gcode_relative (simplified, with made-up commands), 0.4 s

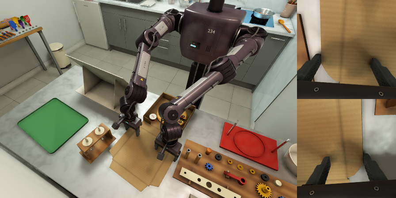R 653 -112 21, 0 5 -100, 0 -100 -5, 62. L 656 97 13, 0 -2 -100, 0 -100 2, 94. Base. Camera 974 203 750, -57 -38 -73, -56 83 0

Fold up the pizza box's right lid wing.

T1 G91 G1 X-0.7 Y14.0 Z18.3 A4.5 B-0.1 C0.3 S59.7
T2 G91 G1 X0.1 Y-0.3 Z0.0 A0.0 B0.0 C0.0 S94.6
